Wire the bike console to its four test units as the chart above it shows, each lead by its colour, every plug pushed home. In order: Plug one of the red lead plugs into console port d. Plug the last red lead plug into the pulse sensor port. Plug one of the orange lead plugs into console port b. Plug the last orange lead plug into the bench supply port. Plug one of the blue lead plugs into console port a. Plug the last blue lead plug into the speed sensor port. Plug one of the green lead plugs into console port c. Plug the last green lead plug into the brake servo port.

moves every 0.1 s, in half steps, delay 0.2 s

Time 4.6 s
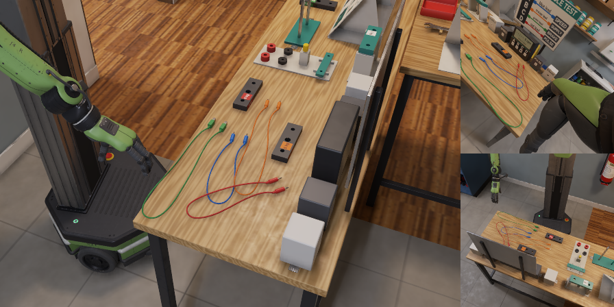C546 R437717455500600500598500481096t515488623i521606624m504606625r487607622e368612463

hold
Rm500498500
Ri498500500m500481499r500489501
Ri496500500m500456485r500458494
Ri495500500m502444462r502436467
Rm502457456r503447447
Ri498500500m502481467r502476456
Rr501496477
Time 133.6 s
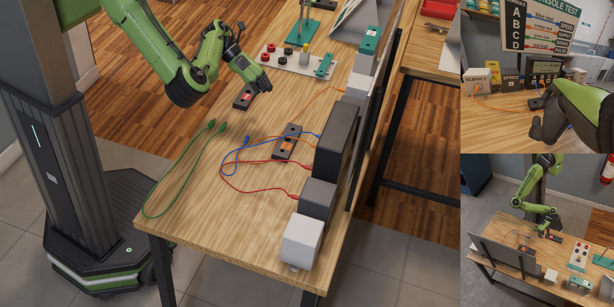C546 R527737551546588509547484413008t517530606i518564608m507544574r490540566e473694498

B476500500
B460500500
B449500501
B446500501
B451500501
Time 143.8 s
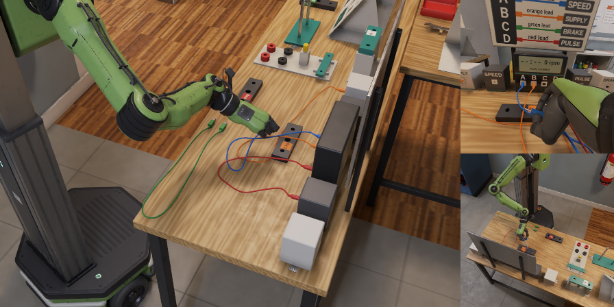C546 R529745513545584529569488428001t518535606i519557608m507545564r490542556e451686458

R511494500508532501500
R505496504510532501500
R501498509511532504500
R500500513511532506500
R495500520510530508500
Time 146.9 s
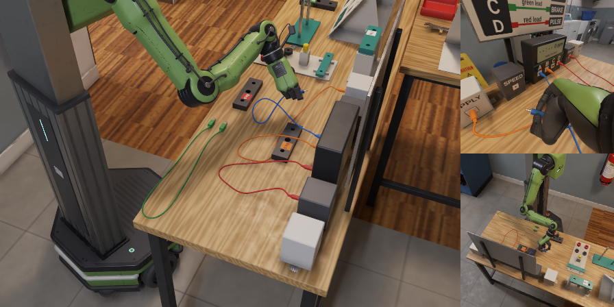C546 R554744551548586517513512402001t517535606i519557608m507545564r490542556e478710515

hold
hold
hold
hold
Rt501504498i500496499r500500501
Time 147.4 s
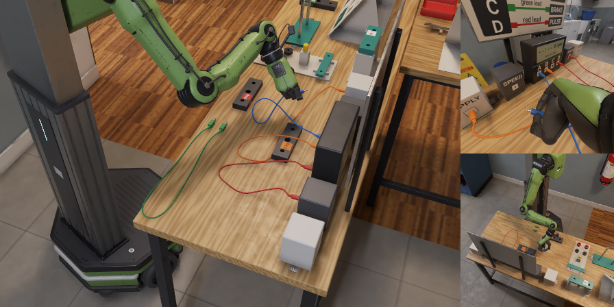C546 R554744551548586517513512402001t517535606i519557608m507545564r490542556e478710514

hold
R506502496500506500500
R512504491501514503500
R514504490501516503500
R513504492501514503500
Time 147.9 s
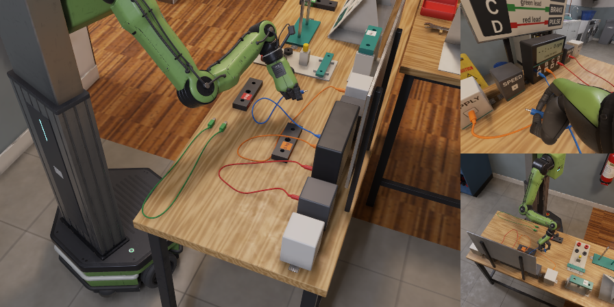C546 R554744550549586516510513401001t518535606i518557609m507545564r490542557e479710516

R508502494499510502500
hold
hold
hold
hold
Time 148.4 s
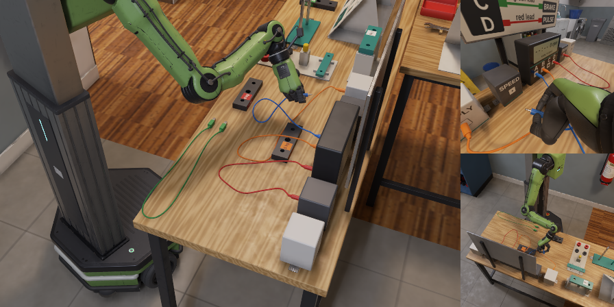C546 R557745549548587512501513401001t518535606i518557609m507545564r490542557e480710518

R500500500
R500502500500500500500
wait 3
R500498500
R500494500
R502490501e500492500
hold
hold
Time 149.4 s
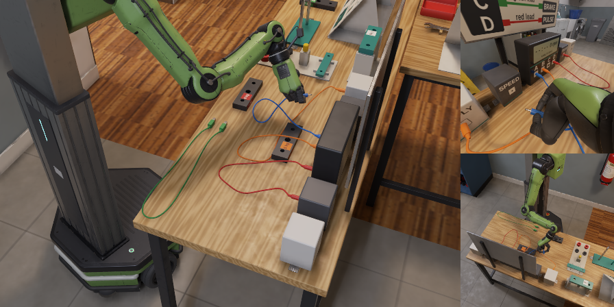C546 R557745549548587512501513401001t518535606i518557609m507545564r490542557e481709518

hold
hold
R506502496502508501500
R512504491501518503500
R517506489502526505500
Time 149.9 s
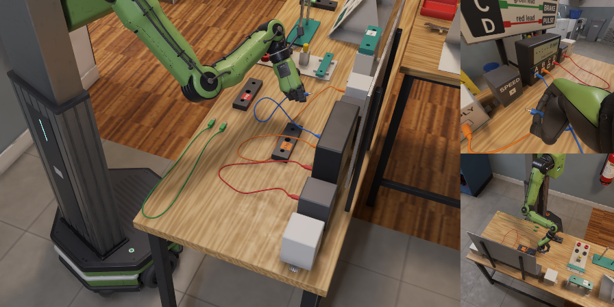C546 R557744549548587512501513401001t518535606i518557609m507545564r490542557e481709519

R518508485502530505500
R516508485502532507500t501503499i501495497
R514508486502532507500
R510508489502530507500
R510510491502528507500
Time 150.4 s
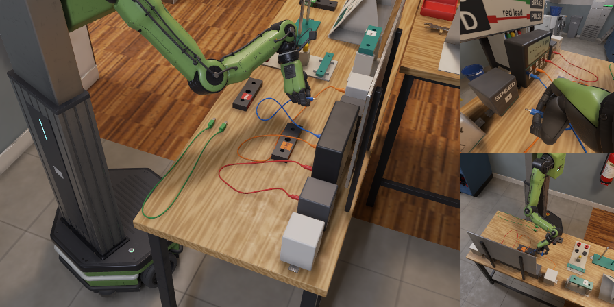C546 R561746545546589502476515404001t518535606i518556608m507545564r490542557e486707528

R512516491502522507500
R513522492502514505500
R513522494
R510516495
R508508496501500498500
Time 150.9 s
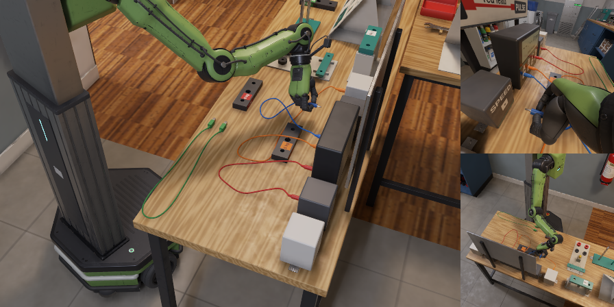C546 R564751542540591495457514411001t518535606i518556608m507545564r490542557e491704535

hold
hold
R500500500500500500500
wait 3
R517500493502500501500
R534502487503498499500
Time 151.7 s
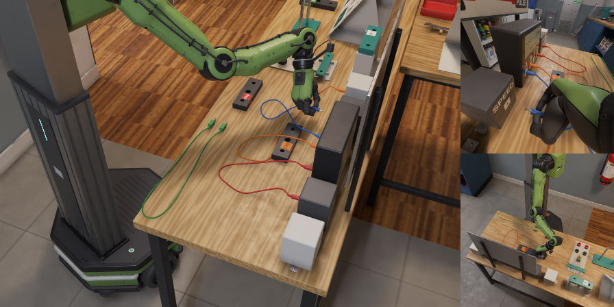C546 R566752542541591496457515411001t518535606i518556608m507545564r490542557e491704535

R538500484504498499500
R530500487
R520498492503500499500
R512500496
R507500498
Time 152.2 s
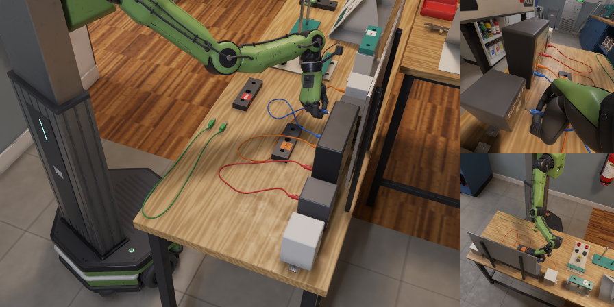C546 R573753539541591499458518411001t518535606i518556608m507545564r490542557e495699537

R505500498
R505500498500500500500
R508498496501500498500
R508498496
R508500496
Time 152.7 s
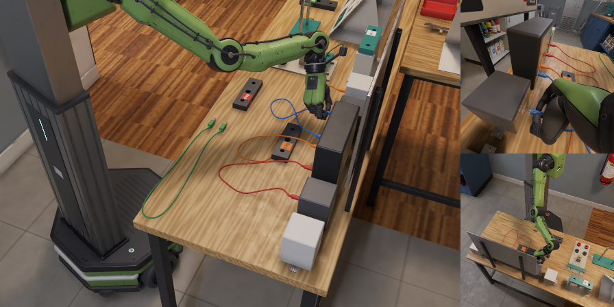C546 R575753538541591500458519411001t518535606i518556608m507545564r490542557e496698538

R504500499502500501500
hold
R502500501500500500500t500504498i501495497
R501500498t500505498i501494497r500500499
Rt501508496i502492495
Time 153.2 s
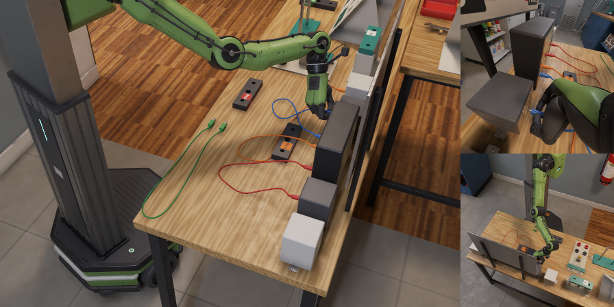C546 R576753537542591500458520411001t518535606i519556608m507545564r490542557e497697538

Rt502513493i503488492
Rt503518489i504483488
R505502498m500500499
R508502494t503519489i504482487
R511500493503500499500i504482488r500501499
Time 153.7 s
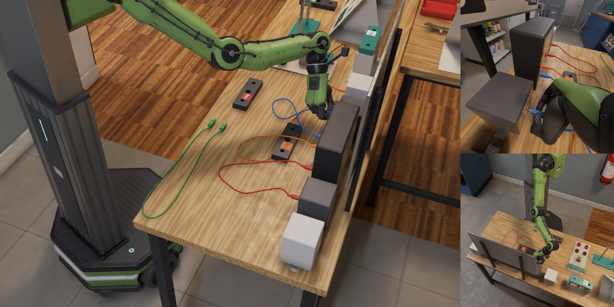C546 R576753537542591500458520411000t517535606i519556608m507545564r490542556e497697538

R513498494
R513500494
R513498492503500499500
R516498491
R518500492503500499500
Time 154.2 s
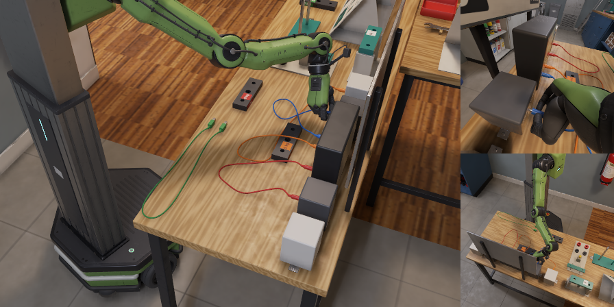C546 R577753537542591501458521412000t516536606i519556608m507545563r490543556e498696539

R520500490
R518500492503500499500
hold
hold
hold
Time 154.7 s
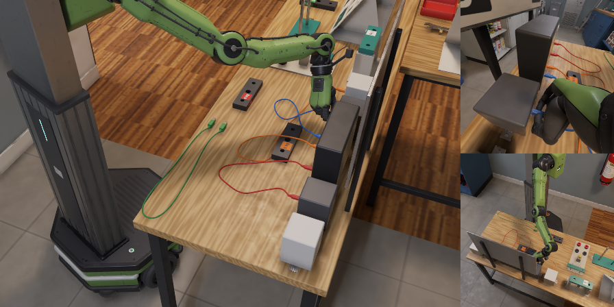C546 R579753536543590502458522412000t515536605i518556608m507545563r490543556e499694540

R508500496
R501500503500500500500t504514493i503486491
Rt501505498i501495498
Rt500499500i500501500
R502502501t500498500i500502500
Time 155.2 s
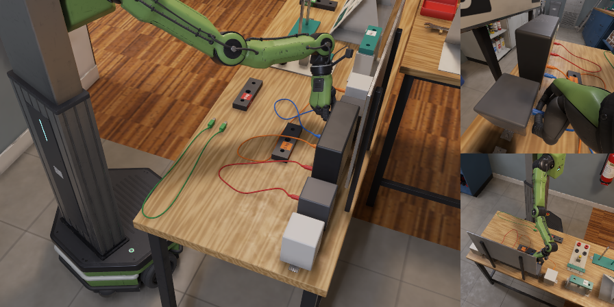C546 R579753536543590502458522412000t515536606i519556608m507545563r490543556e499695539

R502502501t500496501i500503500
Rt500495501i500504500
Rt501494501i499506499m500499505r500498504
Rt502498500m500498507r500497506
Ri499502500m500498508r500498507
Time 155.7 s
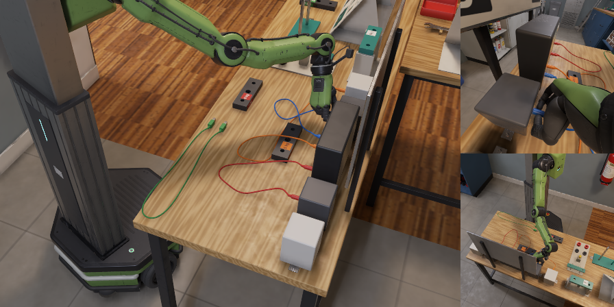C546 R579753536543590502458522412008t515530606i518562608m507544564r490543556e499695539

R496494499497500501500m499500506r500499506
R494486498i500499500m499501504r500500505
R490474499496500501500m500501503
R485468501494502500500
R479464505494500500500m500500501
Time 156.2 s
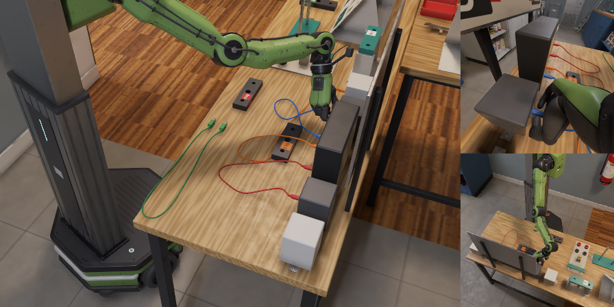C546 R578750536542591500458520412008t517530606i518564608m506543573r490541566e498695538

R479466512496498501500t501498500i500502500
R477476524496488501500
R476486536498478499500t500498500
R476496544500472500500
R477502547500468500500
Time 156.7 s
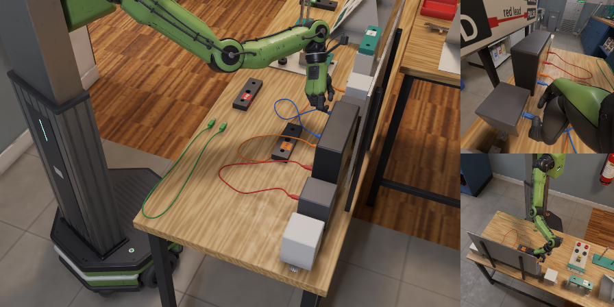C546 R573743540543590499463517409011t518529606i518566608m506543574r490541566e495699534

R476506549503466499500
R477508547503466499500
R475508546503468499500
R473508546502468501500
R471506547502468501500
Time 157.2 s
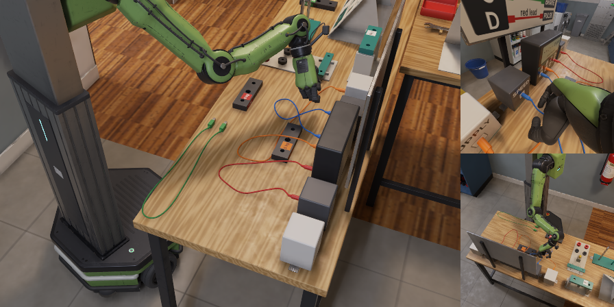C546 R567744552542590512490517402011t517528606i518566608m506543574r490541566e488706531

R467504546503468499500
R463504544503468499500
R461502543503470499500
R459500543503470499500
R456500541503468499500
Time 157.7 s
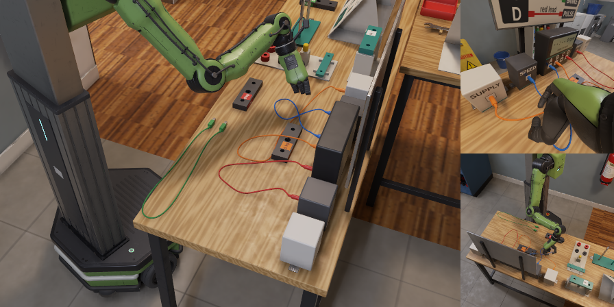C546 R558745565537589526521519404011t517528606i518566608m506543574r490541566e481711528

R452500540503468499500
R450498539503468499500
R448494539503468497500
R445492536503470497500
R441492534503470497500
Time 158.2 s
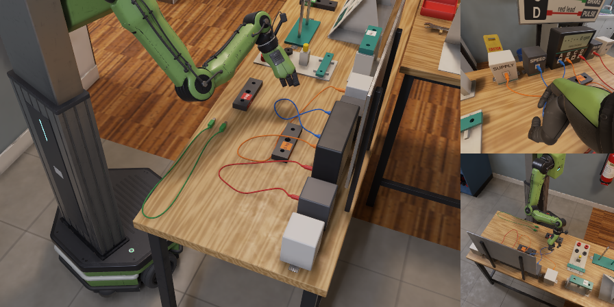C546 R547745575530588536545520413011t517528606i518566608m506543574r490541566e473716524

R441490534503470497500
R440486532503468497500
R437484528503470497500
R436482526504470495500
R436480524506472496500
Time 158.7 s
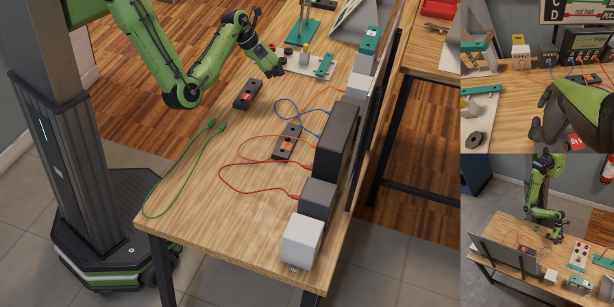C546 R532741583521586546568521429011t517528606i518566608m506543574r490541566e464719520

R446482521503476497500
R457486514503482497500
R476492508503490499500
hold
R499500504500498500500
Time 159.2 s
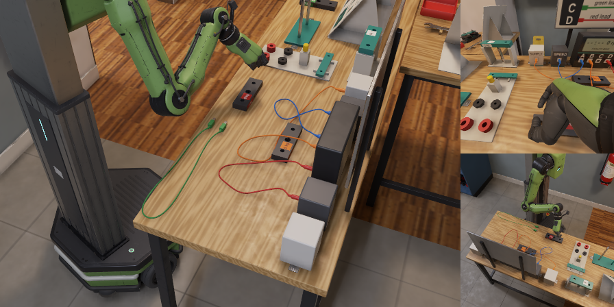C546 R518737588514584552582520446011t517528606i518566608m506543574r490541566e457721517

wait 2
R500500500
hold
Rt500499501i499501502
Rt501494509i498509511
Rt501479517i497524517
